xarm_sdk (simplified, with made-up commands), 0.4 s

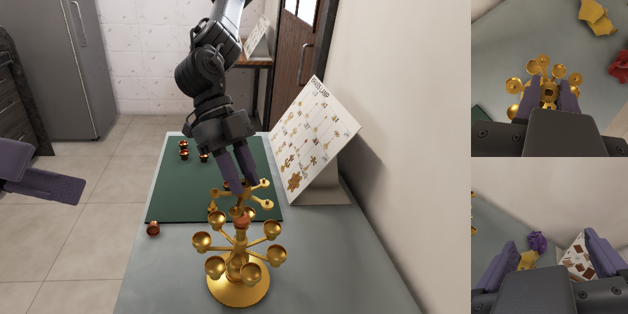R 398 -170 430, 89 42 -17, 38 -48 79, 94. L 462 97 275, 60 -22 -77, -34 -94 0, 26. Base. Camera 651 -263 597, -42 72 -55, 85 52 3
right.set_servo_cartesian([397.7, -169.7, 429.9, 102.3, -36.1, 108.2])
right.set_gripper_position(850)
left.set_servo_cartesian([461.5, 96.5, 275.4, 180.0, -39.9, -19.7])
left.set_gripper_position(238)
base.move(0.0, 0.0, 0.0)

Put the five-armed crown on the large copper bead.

right.set_servo_cartesian([397.9, -169.7, 429.8, 102.1, -36.1, 108.3])
left.set_servo_cartesian([461.6, 96.7, 240.1, 180.0, -39.9, -19.7])
left.set_gripper_position(152)
base.move(0.0, -0.1, 0.0)
